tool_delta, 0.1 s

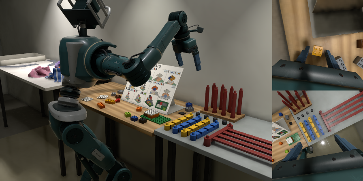R 230 220 1153, 30 94 16, 47 0 -88, 110. L -11 559 1951, 13 95 -28, -92 1 -40, 54. Base. Camera 584, 0 28 96, 100 1 0

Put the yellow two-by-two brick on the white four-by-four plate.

R500500500 L500500500500500500460 B500500500
